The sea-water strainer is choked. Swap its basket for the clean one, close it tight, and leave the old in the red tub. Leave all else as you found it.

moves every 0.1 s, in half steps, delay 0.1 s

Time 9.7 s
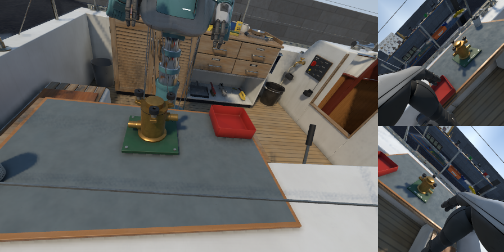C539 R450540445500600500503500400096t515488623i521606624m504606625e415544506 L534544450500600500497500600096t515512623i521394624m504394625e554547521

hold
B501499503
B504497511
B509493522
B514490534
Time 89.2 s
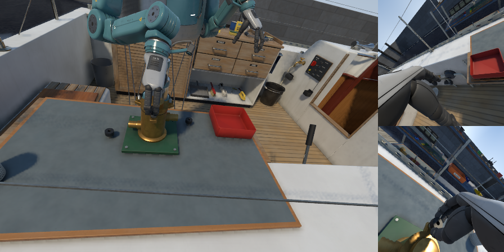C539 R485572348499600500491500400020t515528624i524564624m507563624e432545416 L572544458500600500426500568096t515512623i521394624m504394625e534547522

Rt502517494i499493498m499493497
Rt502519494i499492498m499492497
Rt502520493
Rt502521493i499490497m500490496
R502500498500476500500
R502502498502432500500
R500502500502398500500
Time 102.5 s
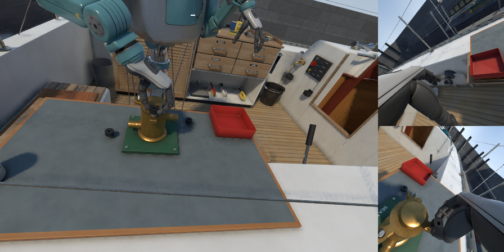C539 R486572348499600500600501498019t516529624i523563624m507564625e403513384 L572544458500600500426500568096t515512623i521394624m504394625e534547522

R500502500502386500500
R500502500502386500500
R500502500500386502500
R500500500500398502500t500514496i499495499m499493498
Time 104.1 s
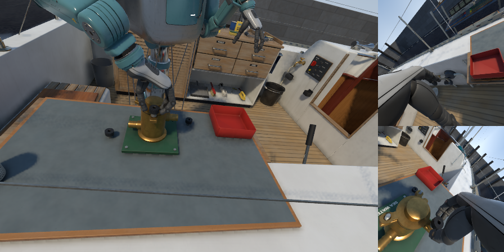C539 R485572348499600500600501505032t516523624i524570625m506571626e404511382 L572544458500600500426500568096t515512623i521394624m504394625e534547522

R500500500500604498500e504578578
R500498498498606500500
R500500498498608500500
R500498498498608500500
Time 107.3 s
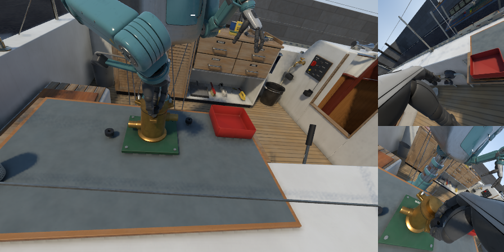C539 R486571348500600500529500596022t516527624i524565625m506564625e434513371 L572544458500600500426500568096t515512623i521394624m504394625e534547522

R500502500500586498500t500497500i500504500m500504500
R498500500500602498500t500495500i500506500m500506500
R500498500500606500500t500496500i500503500e399488533
R502498500500606500500t500498500
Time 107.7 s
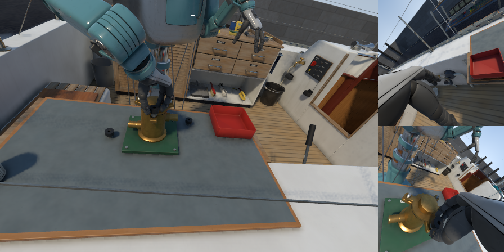C539 R485572348500600500575501566030t516524624i524570625m506569626e419514376 L572544458500600500426500568096t515512623i521394624m504394625e534547522

R500500500498604498500
R502500502498602496500e439504546
R504498503500600496500m501500500e468550566
R502498502500602498500i500501500e492574578
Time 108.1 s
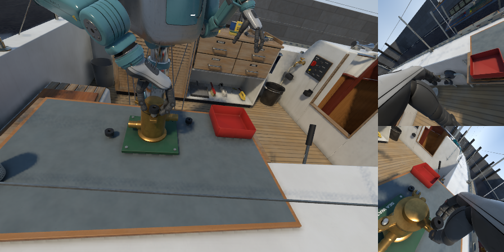C539 R485572348499600500600501496034t515522624i524571625m506571626e402512383 L572544458500600500426500568096t515512623i521394624m504394625e534547522

R500498498500606500500
R500498498498608498500
R500500498498608498500
R502498498498608500500
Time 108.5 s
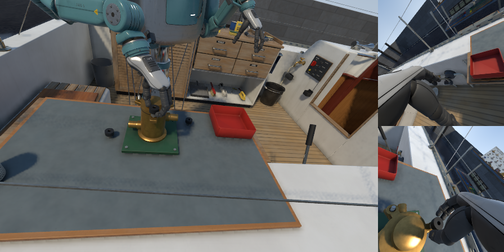C539 R486572348500600501569500428034t515522624i524572625m507571626e405528399 L572544458500600500426500568096t515512623i521394624m504394625e534547522

R502498500500608502500
R502498502500588502500t500505500i500496500m500494500
R504500503500554502500i500494500
R502500502498524502500t500505500i500496500m500494500
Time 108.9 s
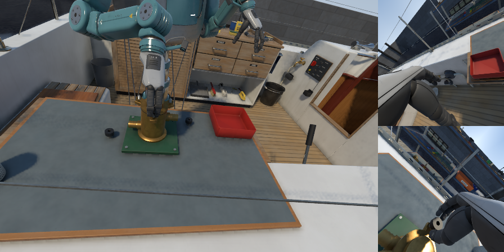C539 R485571348500600500502500400032t516523624i524571625m507570626e425541410 L572545458500600500426500568096t515512623i521394624m504394625e534547522

Rt500504500i500496500m500495500
R500500502500500500500t500499500i500496500
Rt500507498i499497499m499496498
Rt501516495i499494498m499492496
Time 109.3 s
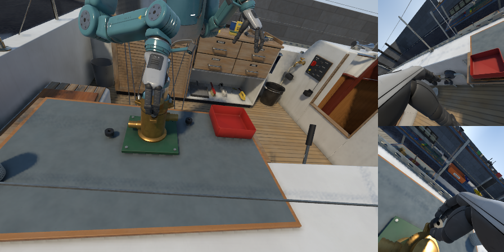C539 R486571348500600499491499400023t516527625i524565625m507565626e428543411 L572544458500600500426500568096t515512623i521394624m504394625e534547522

R502502500500474500500t502523492i499491497m499489494
R500502500500430500500t501518495i499493498m500490496
R500500498502400500500t501513496i499496498m500493497
R500500498502388502500t501515496i499495499m500492497
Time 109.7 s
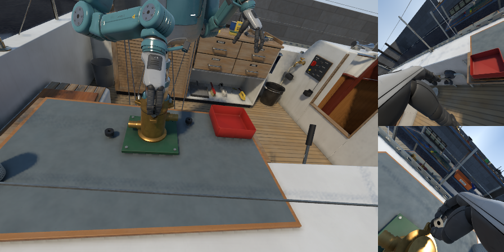C539 R486572348500600500515500401019t516529624i524563625m506564625e421540410 L572544458500600500426500568096t515512623i521394624m504394625e534547522

R500502500500386500500t501517495i499494499m500491497
R500502502502386500500t500520494i499492498m500490496
R500502502502390500500t500521493
R500502500502396500500t501520493m499489495
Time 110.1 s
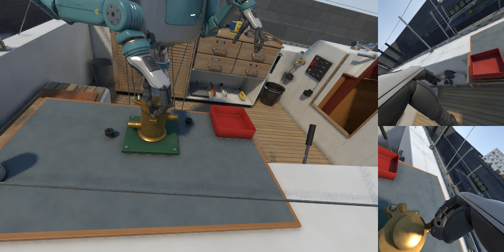C539 R486571348499600500583501444019t516529624i524564625m506564625e402523395 L571544458500600500426500568096t515512623i521394624m504394625e534547522

R500502498502400500500
R500502498502398500500
R500502500502394500500
R500502500502388500500
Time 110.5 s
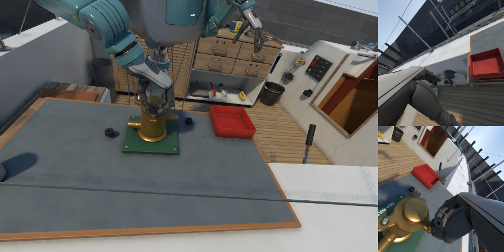C539 R486571348499600499599501516019t516530624i524564625m505564625e406512381 L572544458500600500426500568096t515512623i521394624m504394625e534547522

R502500502502396500500
R502494502502436500500
R500490502
R500488502500496502500
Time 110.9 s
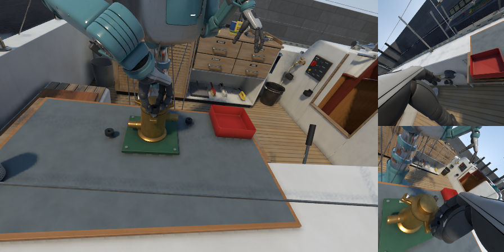C539 R486571348501600500567499574019t516530623i524564625m505564625e421513375 L572545458500600500426500568096t515512623i521394624m504394625e534547522

R500490500t500512497i499495499m501493498
R502490500
R500488500
R500490500t500513496m500492497
